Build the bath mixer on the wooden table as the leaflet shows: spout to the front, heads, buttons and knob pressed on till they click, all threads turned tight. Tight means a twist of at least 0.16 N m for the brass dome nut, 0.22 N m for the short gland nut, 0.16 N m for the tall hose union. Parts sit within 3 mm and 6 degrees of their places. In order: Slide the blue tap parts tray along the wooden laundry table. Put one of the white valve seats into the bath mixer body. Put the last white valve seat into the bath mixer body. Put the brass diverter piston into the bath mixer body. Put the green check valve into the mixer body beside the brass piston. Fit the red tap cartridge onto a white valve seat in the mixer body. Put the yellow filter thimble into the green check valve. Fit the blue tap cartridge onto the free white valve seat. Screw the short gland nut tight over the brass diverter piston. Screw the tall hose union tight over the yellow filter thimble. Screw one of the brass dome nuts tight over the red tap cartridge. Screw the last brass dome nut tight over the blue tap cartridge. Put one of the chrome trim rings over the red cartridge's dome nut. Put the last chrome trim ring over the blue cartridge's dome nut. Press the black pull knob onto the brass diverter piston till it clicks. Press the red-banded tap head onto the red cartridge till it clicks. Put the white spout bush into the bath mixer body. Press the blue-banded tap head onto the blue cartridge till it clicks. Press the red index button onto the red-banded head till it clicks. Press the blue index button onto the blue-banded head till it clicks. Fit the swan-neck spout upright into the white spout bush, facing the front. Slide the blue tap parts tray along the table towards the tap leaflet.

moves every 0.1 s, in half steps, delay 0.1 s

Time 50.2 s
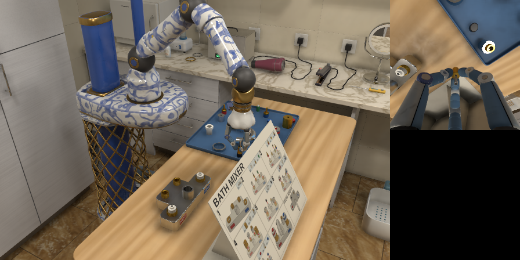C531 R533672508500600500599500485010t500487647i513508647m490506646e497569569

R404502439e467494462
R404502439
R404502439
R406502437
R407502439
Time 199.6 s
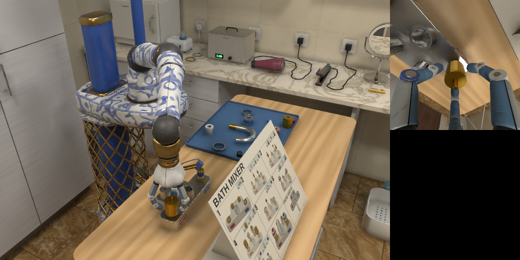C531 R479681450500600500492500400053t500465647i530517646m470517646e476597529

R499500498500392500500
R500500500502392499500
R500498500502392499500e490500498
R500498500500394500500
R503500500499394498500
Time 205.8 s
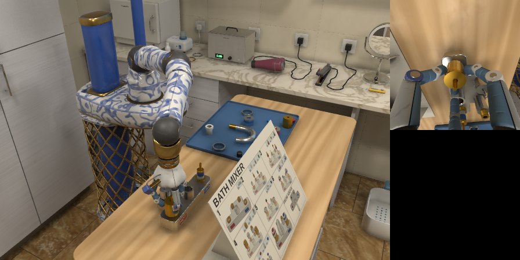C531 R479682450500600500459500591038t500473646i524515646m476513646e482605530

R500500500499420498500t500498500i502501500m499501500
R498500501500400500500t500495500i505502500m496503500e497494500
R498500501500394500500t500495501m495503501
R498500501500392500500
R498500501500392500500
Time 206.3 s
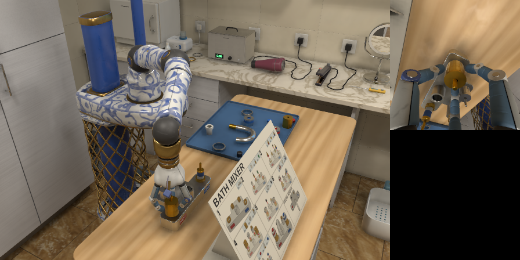C531 R479682450500600500409500540048t500468646i528516646m473516646e481603530

R498500501500392500500t500499500
R500498500500392497500
R498498501500392497500e490494498
R498500501500394500500
R500500500500394500500
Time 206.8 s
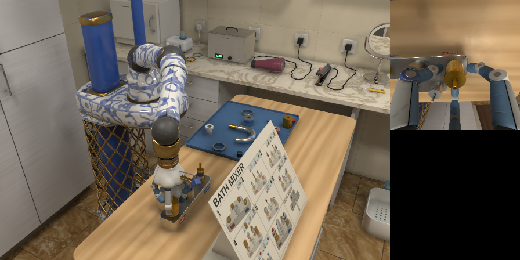C531 R478682450500600500417500444052t500466646i530517646m471517646e478600529

R500498500500394500500
R497498500499392498500
R500500500499392498500
R500500500500394500500
R500500497500394500500
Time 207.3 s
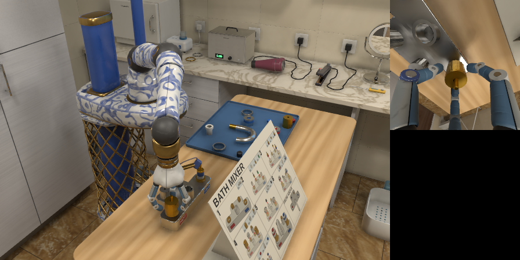C531 R478682450500600500502500400052t500466646i530517646m471517646e475597529

R502498499500392500500
R500498500500392500500e490496498
R500500500500394500500
R500500500500394500500
R500498500502392499500
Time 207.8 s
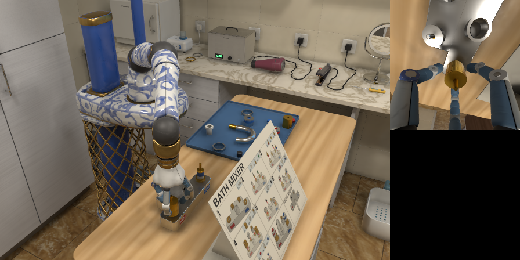C531 R479682450500600500585500447052t500466646i530517646m471517646e472596528

R503498500502394499500
R502500499499392498500
R500500500499392498500
R500500500500392500500
R501500502500394500500e493498498
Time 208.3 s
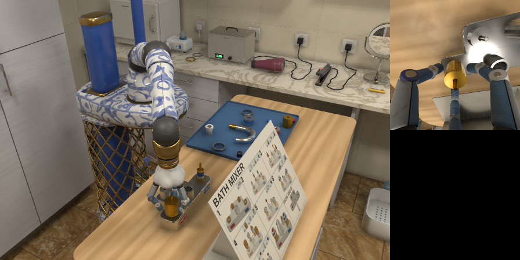C531 R479682450500600500590500543052t500466646i530517646m471517646e467595526

R501500502499394498500
R501498502499392498500
R500498500500416500500
R500500500500460500500
hold
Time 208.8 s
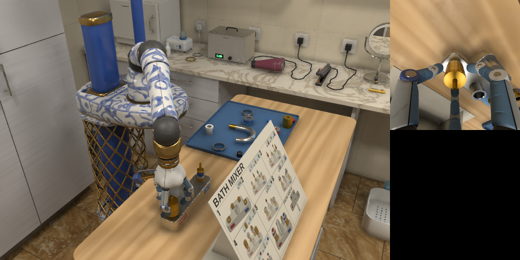C531 R479682450500600500519500598052t500466646i530517646m471517646e463594526

R500498500
hold
Rt500505500i496498500m504498500
R500500500500502500500t500511500i491495500m509495500
R498500501500506500500t500511500i490495500m510495500
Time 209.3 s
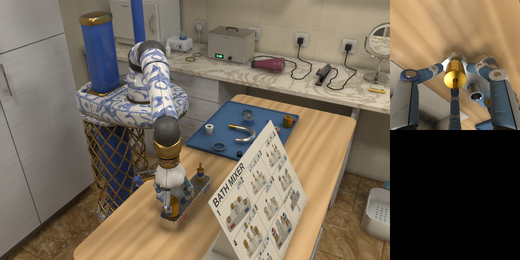C531 R479682450500600500515500599050t500467646i529517646m471516646e463594526

R500500503500508500500t500503499i496498499m504498499
R501500502500512500500t500509496i489494495m511493495
R500500500500516500500t500518491i478488488m521487488
R500500500500538500500t500523489i473485484m526485484
R500498500500574500500i474486485
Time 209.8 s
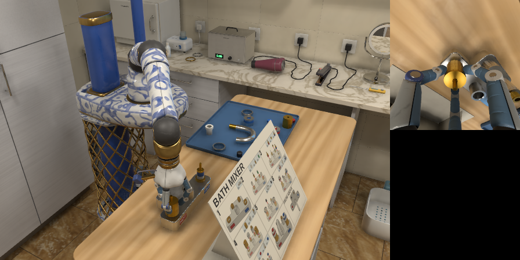C531 R479682450500600500524500597036t500474646i523513646m478513646e464594526

R500498500500598500500m525485485
R498498501501606502500
R498498501501608502500t500521490m524484485
R498498501501608502500
R498498501500610500500
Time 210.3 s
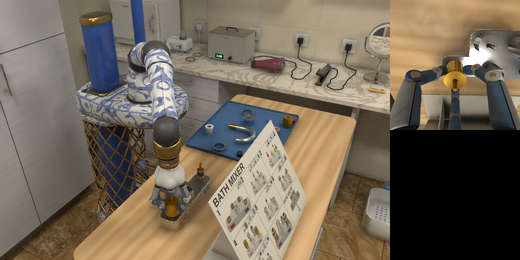C531 R479682450500600500589500546035t500474645i523513645m478513645e467595526

R498498501500610500500e522504505
R497498503501610502500
R498498501501608502500
R497498503501608502500
R497498503501608502500
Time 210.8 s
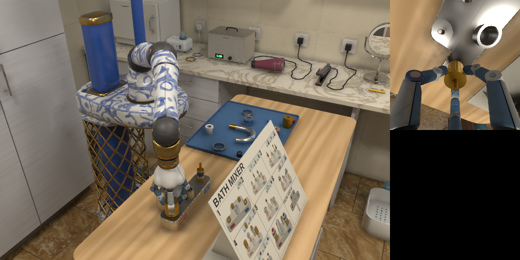C531 R479682450500600500586500449035t500475645i523513645m478513645e472596527

R497498503501608502500
R498498504500608500500
R498498504500608500500
R498498504501610502500
R500498503501610502500
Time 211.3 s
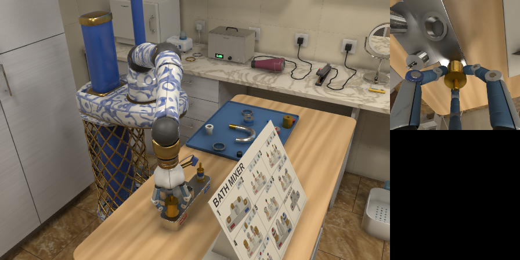C531 R479682450501600500504500400035t500475645i523513645m478513645e475597529

R500498503501608502500i474485485m524483485e517512505
R500498503501608502500
R500498503500608500500
R500498503500608500500
R500498503501608502500
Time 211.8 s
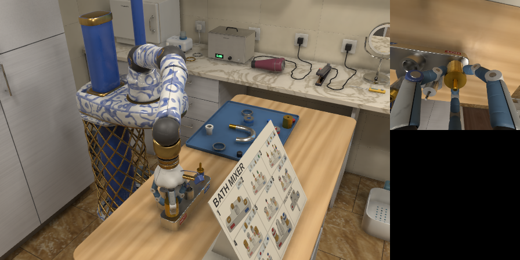C531 R479682450500600500417500444035t500475645i523512645m478513645e479600529

R500498503501610502500
R500498500500610500500e513514503
R500498500500608500500
R500498500500608500500
R500498500500608500500
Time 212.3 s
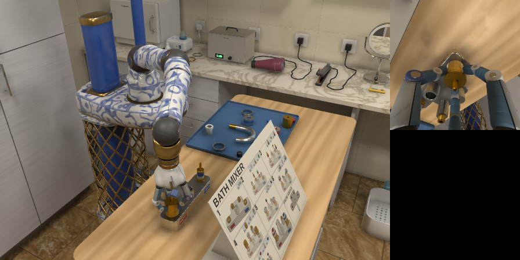C531 R479682450500600500408500540035t500475645i523512645m478513645e482603530

R500498500500610500500
R500498500500586500500
R500498500500542500500
hold
hold
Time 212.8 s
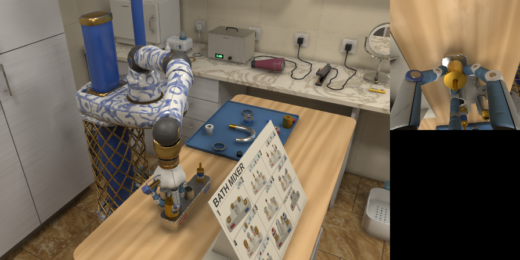C531 R479682450500600500464500593035t500475645i523512645m478512645e483605530

hold
hold
R500496500
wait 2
R500496500500496500500t500511496i486492494m513491494
R500496500500490500500t500499500i499500500m501500500
R500496500500478500500i501500500m499500500
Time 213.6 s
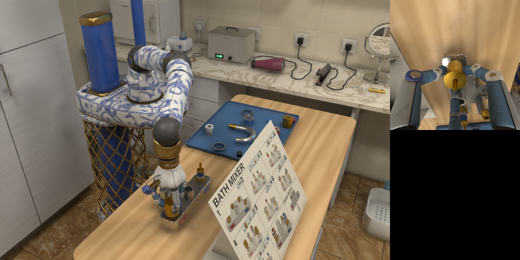C531 R479682450500600500462500592036t500474646i523513645m477513646e483605530

R500496500500464500500t500499500i502500500m499501500
R500498503500438500500t500499500i502500500e502498499
R500500503500412500500t500498500i502501500m499501500
R500500503500400500500t500494500i504502500m496503500
R498500501502396499500t500494500i504502500m495503500
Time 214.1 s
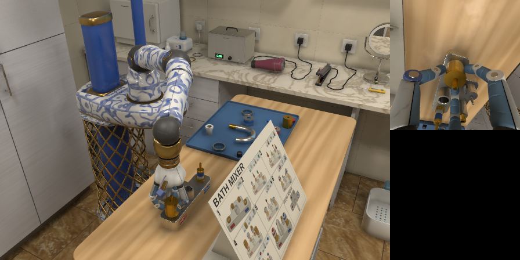C531 R479682450499600500419500559042t500471646i526515646m475514646e482604530

R498500501500396497500i503502500
R498500501499398498500
R500498500500398500500
R500498500500398500500t500500501e493496498
R497500500499398498500m499500501
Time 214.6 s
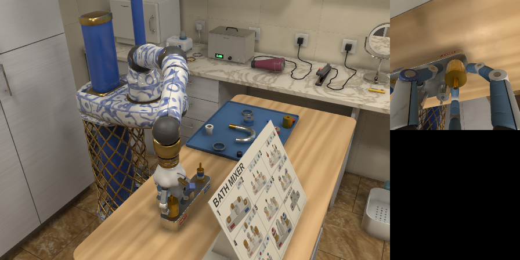C531 R479682450500600500405500468052t500465646i529517646m471517646e480601530

R498500501499396498500
R500498500500396500500
R499500498500398500500i500500501
R499500498502398499500
R500498500502398499500
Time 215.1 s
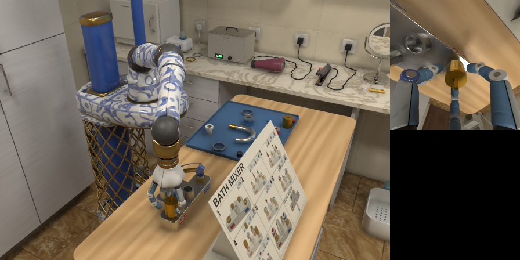C531 R478682450500600500472500404053t500465647i530517647m470517647e477598529

R500498500500398500500e493496498
R500500500500396500500
R502500499500396500500
R500500497499398498500
R500500500499398498500
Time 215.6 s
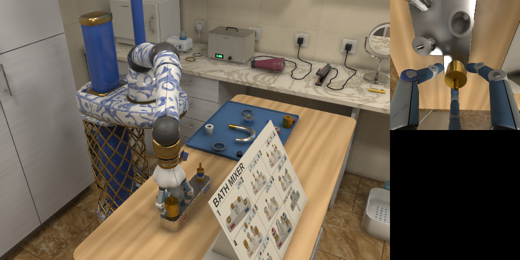C531 R478682450500600500562500422053t500465647i530517647m470517647e473597528

R501500502500398500500
R500498500500398500500
R502498499500404500500
R500498500500438500500
R500500500
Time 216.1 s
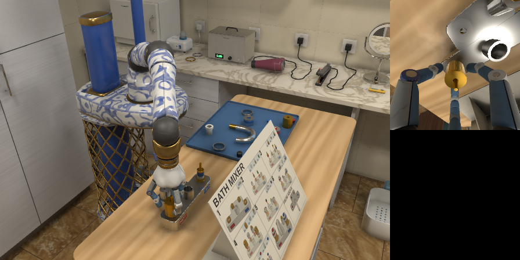C531 R478682450500600500600500500053t500465647i530517647m470517647e469595527

hold
hold
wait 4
R501502502
hold
R500500500
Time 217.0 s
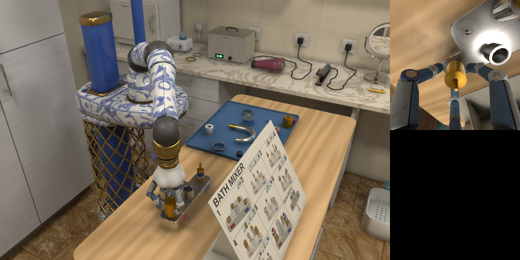C531 R479682450500600500600500503053t500465647i530517647m470517647e469595527

hold
Rt500507500i494497500m506497500
R500498500500502500500t500512500i489494500m511494500
R500498500500506500500t500505498i494497498m506497498
R500500500500508500500t500512496i485491494m515491494
R500500500500510500500t500519491i475486486m524486486
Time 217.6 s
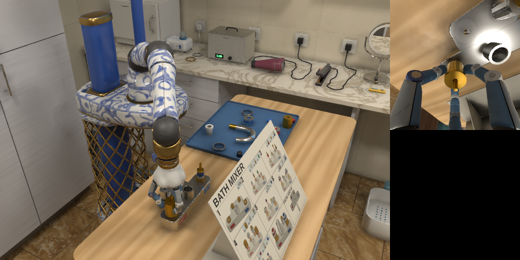C531 R479682450500600500600500501038t500473646i524514647m476514647e469595527

R500498500500514500500t500523490i470484483m529483483
R500498500500536500500
R500498500500572500500e515504506
R498498501500596500500
R498498501500602500500i470485483
